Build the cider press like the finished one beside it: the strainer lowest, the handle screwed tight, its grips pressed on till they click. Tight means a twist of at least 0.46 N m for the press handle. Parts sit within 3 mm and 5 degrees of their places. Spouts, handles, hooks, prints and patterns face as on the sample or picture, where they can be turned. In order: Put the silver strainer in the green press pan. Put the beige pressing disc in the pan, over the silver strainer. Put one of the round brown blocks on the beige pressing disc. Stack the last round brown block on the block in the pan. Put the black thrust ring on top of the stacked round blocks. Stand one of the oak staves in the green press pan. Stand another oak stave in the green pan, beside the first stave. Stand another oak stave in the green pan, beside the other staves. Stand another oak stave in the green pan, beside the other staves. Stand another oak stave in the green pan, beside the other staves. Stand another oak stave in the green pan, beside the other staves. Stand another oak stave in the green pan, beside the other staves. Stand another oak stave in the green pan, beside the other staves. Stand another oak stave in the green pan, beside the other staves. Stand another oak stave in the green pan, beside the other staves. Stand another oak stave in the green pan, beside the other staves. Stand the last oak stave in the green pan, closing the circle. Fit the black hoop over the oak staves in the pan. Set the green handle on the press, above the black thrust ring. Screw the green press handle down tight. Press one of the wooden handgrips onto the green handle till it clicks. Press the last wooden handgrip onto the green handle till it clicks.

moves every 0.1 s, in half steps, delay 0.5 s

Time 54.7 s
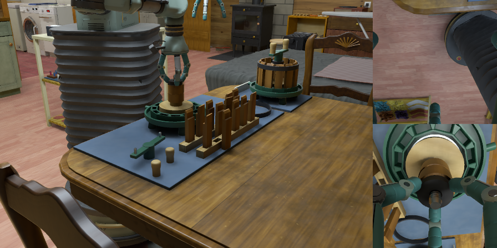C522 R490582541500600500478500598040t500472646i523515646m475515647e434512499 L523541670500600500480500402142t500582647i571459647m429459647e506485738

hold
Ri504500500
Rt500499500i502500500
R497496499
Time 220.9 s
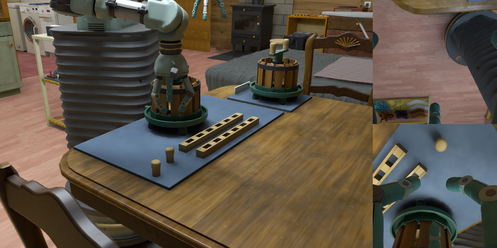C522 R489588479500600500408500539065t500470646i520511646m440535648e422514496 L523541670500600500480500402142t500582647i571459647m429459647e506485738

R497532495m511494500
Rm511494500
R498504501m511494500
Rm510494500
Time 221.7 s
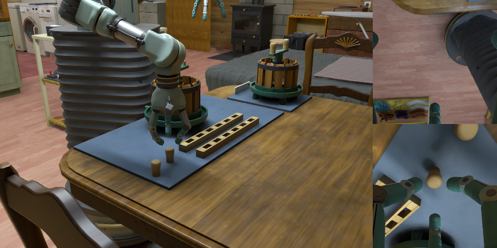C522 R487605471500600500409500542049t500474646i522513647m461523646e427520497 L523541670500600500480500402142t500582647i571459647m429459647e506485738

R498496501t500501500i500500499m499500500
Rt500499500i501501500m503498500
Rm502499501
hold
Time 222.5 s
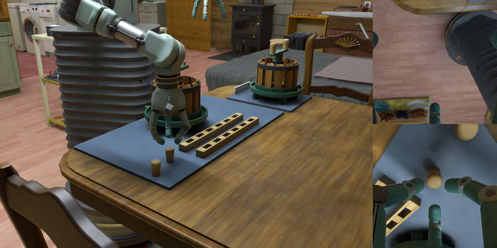C522 R487605471500600500409500542036t500475646i521513646m476514646e427520497 L523541670500600500480500402142t500582647i571459647m429459647e506485738

R498534501t500506498i492495497m509495497
R498534501t500499502i502501502m498501502
R499526503t500504499i494496498m506497498
R498514501t500498502i504502502m496502502
Rm497502501
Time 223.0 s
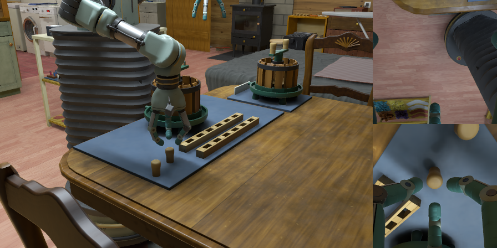C522 R487606471500600500409500542031t500476645i520512645m480511645e428520497 L523541670500600500480500402142t500582647i571459647m429459647e506485738

Rt500497501i505503502
Rt500504500i498499501m503499501
Rt500506500i496498500m504498500
Ri495497500
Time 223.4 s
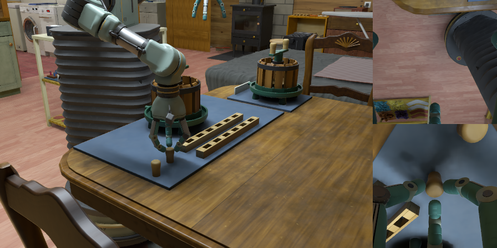C522 R487612471500600500409500542026t500478646i518510646m482510646e429522497 L523541670500600500480500402142t500582647i571459647m429459647e506485738

Rt500505500i495497500m505497500
Rt500506497i492495496m508495496
Rt500518490i478487486m522487486
Rt500528482i466480472m534480472
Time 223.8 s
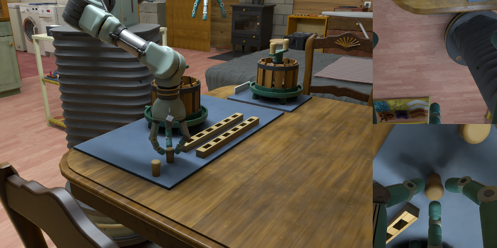C522 R487613471500600500409500542030t500477647i520512647m480512647e430523498 L523541670500600500480500402142t500582647i571459647m429459647e506485738

Rt500531479i464479468m536479468
R498492501t500530480m535479469
R498468510t500529481m535479470
R497440521
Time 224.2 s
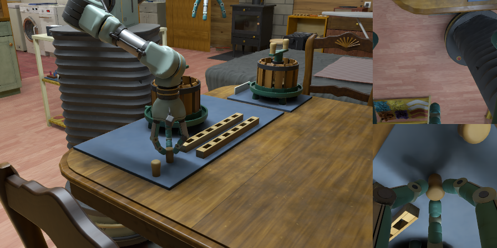C522 R487612471500600500409500542021t500482647i516509647m484509647e430523497 L523541670500600500480500402142t500582647i571459647m429459647e506485738

R495414546
R493402570
R491396586
R489396591
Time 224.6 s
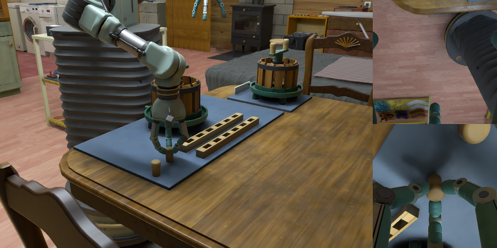C522 R487612471500600500409500542018t500484645i516509646m485509646e429522497 L523541670500600500480500402142t500582647i571459647m429459647e506485738

R490396593
R490396593
R490396593
R490398593
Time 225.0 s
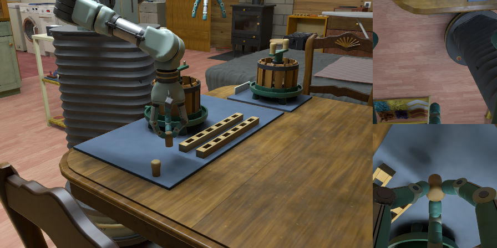C522 R487598480500600500409500542018t500484646i516509646m485509646e420517496 L523541670500600500480500402142t500582647i571459647m429459647e506485738

R490398593e504468503
R490398593
R491400595
R489412595
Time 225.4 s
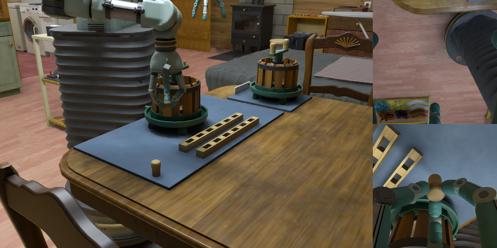C522 R485583493500600500409500542018t500484646i516509646m485509646e415514496 L523541670500600500480500402142t500582647i571459647m429459647e506485738

R489446591
R491480579
R494500554
hold
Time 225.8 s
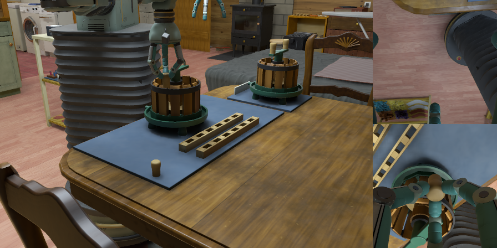C522 R484564511500600500409501542018t500484646i516509646m485509646e415508496 L523541670500600500480500402142t500582647i571459647m429459647e506485738

R497500508
hold
hold
hold
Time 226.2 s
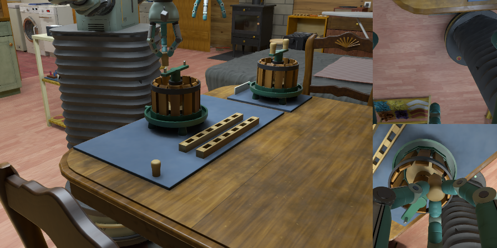C522 R482555526500600500409500542018t500484646i516509646m485509646e419505497 L523541670500600500480500402142t500582647i571459647m429459647e506485738

R500502500498500501500
R501506502495500504500
R501510502
R501512502
R498516501
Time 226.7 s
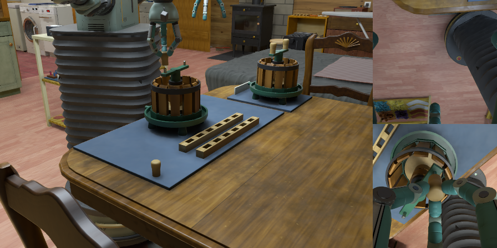C522 R482556528500600500409500542018t500484646i516509646m485509646e420505497 L523541670500600500480500402142t500582647i571459647m429459647e506485738

R498518501
hold
hold
hold
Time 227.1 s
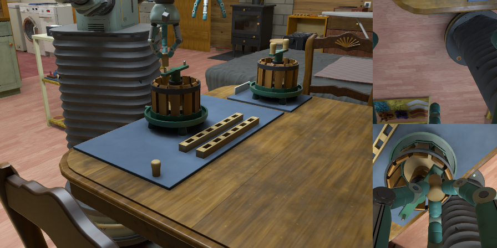C522 R483557528498600498409499542018t500484646i516509646m485509646e421504497 L523541670500600500480500402142t500582647i571459647m429459647e506485738

hold
R498502501
R497504499
R497512499
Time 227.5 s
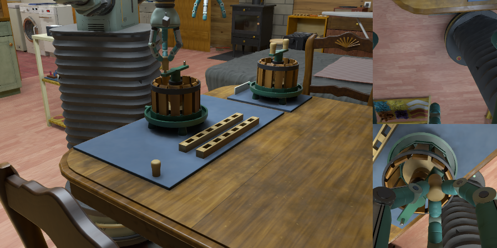C522 R483560528498600498409499542018t500484646i516509646m485509646e422505497 L523541670500600500480500402142t500582647i571459647m429459647e506485738

R498516501
R498522501i464480469m535480471
R498524501
R496528502
R496530502
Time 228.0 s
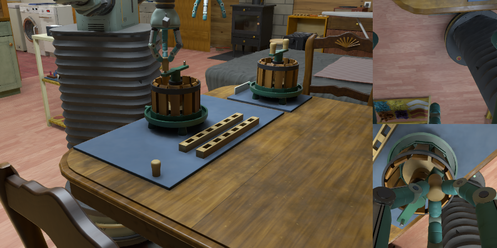C522 R483560528498600498409499542018t500484646i516509646m485509646e422506497 L523541670500600500480500402142t500582647i571459647m429459647e506485738

R496530502
hold
hold
R496526502
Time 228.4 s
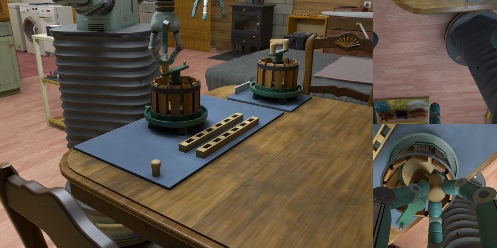C522 R483562528499600498409500542018t500484645i516509646m486509645e422507497 L523540670500600500480500402142t500582647i571459647m429459647e506485738

R496522502
R496514502
R496506502
R496498502501500502500
R496492502
R496490502
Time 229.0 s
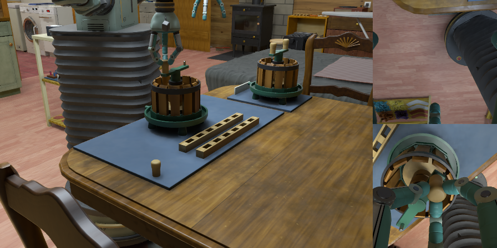C522 R483563528499600498409500542018t500485645i517510645m487510645e422507497 L523541670500600500480500402142t500582647i571459647m429459647e506485737

hold
hold
hold
Rt500515492i479488488m520488488
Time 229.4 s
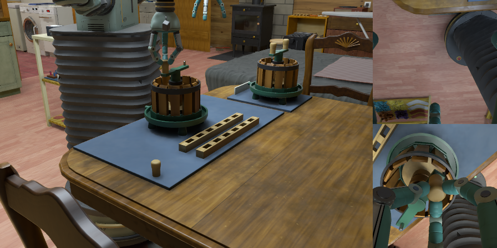C522 R483562528498600498409499542018t500484645i516509645m486510645e422507497 L524541670500600500480500402142t500582647i571459647m429459647e506485738

Rt500501500i499500500m501500500
Rt500499500i501501500m499501500
Rt500498500i502502500m498501500
Rt500497499i502502499m497502499
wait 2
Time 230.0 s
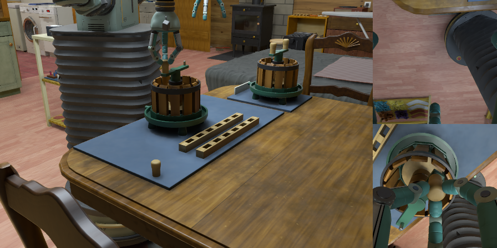C522 R483562528498600498409499542019t500484645i517509646m486509646e421507497 L523540670500600500480500402142t500582647i571459647m429459647e506485738

Rt500498500m497501500
R497486499t500497501i501501501m497501501
R498462496
R498452477t500497501i502501501m497501501
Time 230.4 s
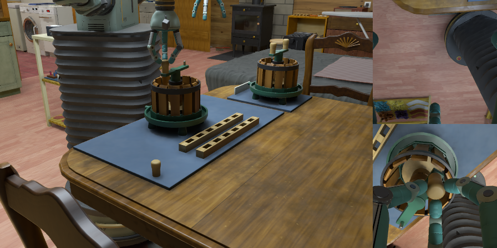C522 R483561528498600498409499542026t500479645i520511646m483511645e422506497 L523541670500600500480500402142t500582647i571459647m429459647e506485738

R496462440
R492488407t500498500
R492514387
R490538383t500499500
R492558387499500498500
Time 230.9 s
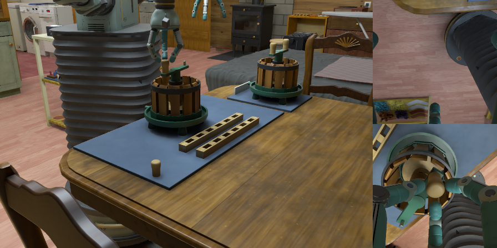C522 R483558528498600498409499542032t500476646i521512646m480512646e421505497 L523541670500600500480500402142t500582647i571459647m429459647e506485738

R491574391499500498500
R491582396
R491586396499500498500e491518500
R492586398e502512499
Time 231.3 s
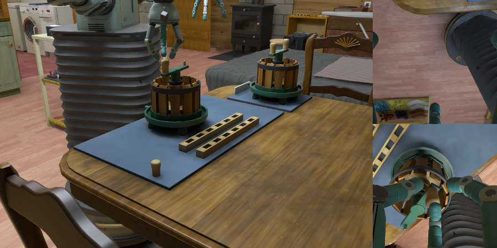C522 R482557513498600499409499542035t500474646i522513647m478513646e415508496 L523541670500600500480500402142t500582647i571459647m429459647e506485738

R492586398499500498500
R492584398
R492586398501500497500
R492586398
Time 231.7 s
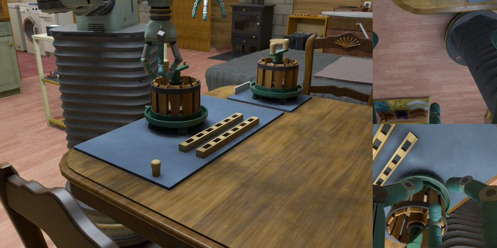C522 R481569494498600499409499542035t500474646i522513647m478513646e412513496 L523541670500600500480500402142t500582647i571459647m429459647e506485738

R493584400
R493580404
R494568417
R495550438
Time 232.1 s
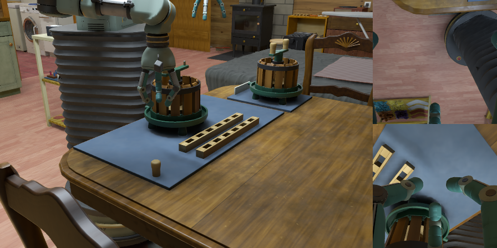C522 R480585476499600500409499542035t500474646i522513647m478513646e415515496 L523541670500600500480500402142t500582647i571459647m429459647e506485738

R497530460
hold
R497502493499500498500
hold
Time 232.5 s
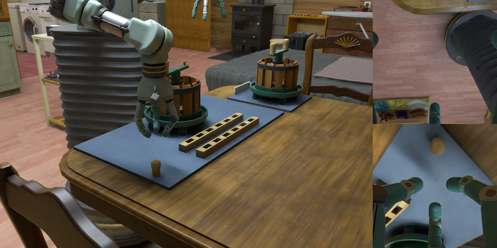C522 R479598461499600501409499542035t500474646i522513647m478513646e423518496 L523541670500600500480500402142t500582647i571459647m429459647e506485738

hold
hold
R499504503
R499512503t500504499i494496498m506496498
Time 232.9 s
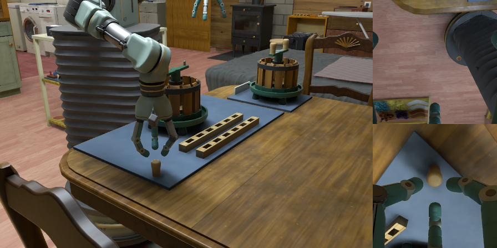C522 R479605452499600500409499542035t500474646i522513647m478513646e431522498 L523541670500600500480500402142t500582647i571459647m429459647e506485738

R499526503t500502500i499499500m501499500
R498534501t500506498i492495497m507495497
R498534501t500499501i501501501m498501501
R498526501t500499501i502501501
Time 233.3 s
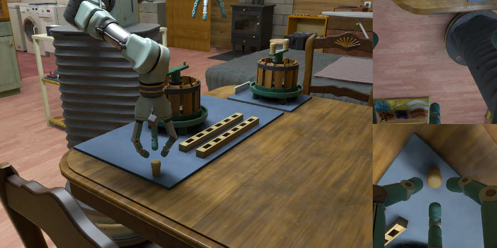C522 R479605452500600500409500542035t500474646i522513647m478513646e430522498 L523541670500600500480500402142t500582647i571459647m429459647e506485738

Rm497502502
hold
Ri501501500
Rt500505500i496498500m503498500
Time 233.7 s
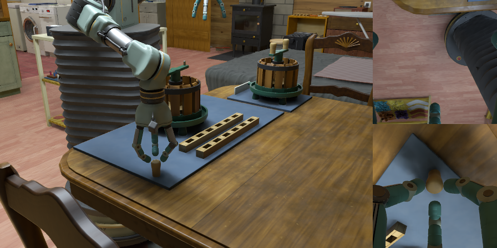C522 R479611452500600500409500542025t500478645i517509645m483510645e432525498 L523541670500600500480500402142t500582647i571459647m429459647e506485738

Rm504498500
Rt500505500m505498500
Rt500505500i495497500m505498500
Rt500501500i499500500m505497500
Rt500507497i491495496m508495496
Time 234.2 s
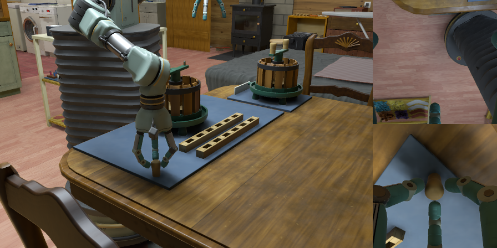C522 R479612452500600500409500542031t500476647i520512647m479512647e433527499 L523541670500600500480500402142t500582647i571459647m429459647e506485738

Rt500519490i477487485m523486485
Rt500529481i465480471m534480471
R499494503t500531479i463479468m536479468
R504470514t500530480i464479469m535480469
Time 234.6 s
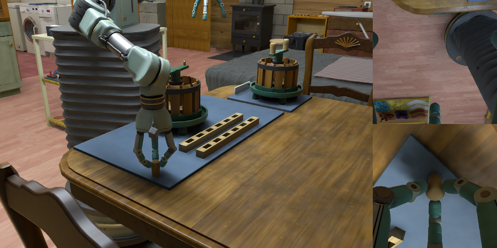C522 R479612452500600500409500542023t500481647i517510647m483510647e433527499 L523541670500600500480500402142t500582647i571459647m429459647e506485738

R509444529t500529481
R516426559
R524420586
R532420606e457454493 Le501500497
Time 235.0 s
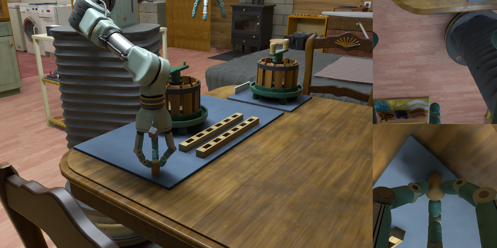C522 R479612452500600500409500542019t500483646i516509646m485509646e433527499 L523541670500600500480500402142t500582647i571459647m429459647e506485738

R535420614
R536420616
R535420614
R535420614
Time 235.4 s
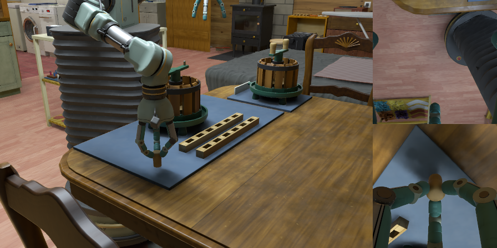C522 R481604458500600500409500542018t500484645i515510646m485509646e426520497 L523541670500600500480500402142t500582647i571459647m429459647e506485738

R535420614
R535420614
R535420614
R535420614e545456512
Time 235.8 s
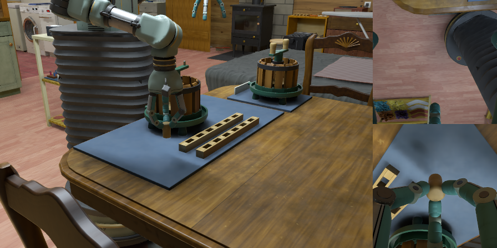C522 R487591477500600500409500542018t500484645i515510646m485509646e421514496 L523541670500600500480500402142t500582647i571459647m429459647e506485738

R535422614
R533422615
R530426616
R522436618
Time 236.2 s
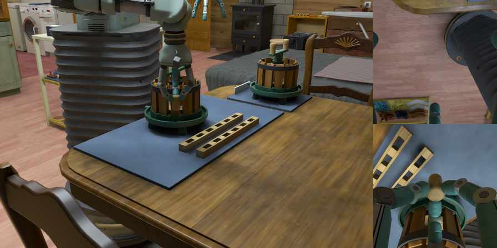C522 R494577497500600500409500542018t500484645i515509646m485509646e424509497 L523541670500600500480500402142t500582647i571459647m429459647e506485738

R512446620
R496460625
R485474628
R472490625
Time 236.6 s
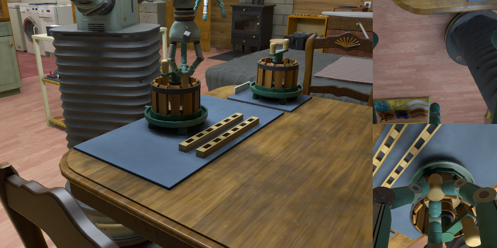C522 R500564516500600500409500542018t500484645i515509646m485509646e433501500 L523541670500600500480500402142t500582647i571459647m429459647e506485738

R469500614
R476504577
R487502539t500528482i465478469m536481469
hold
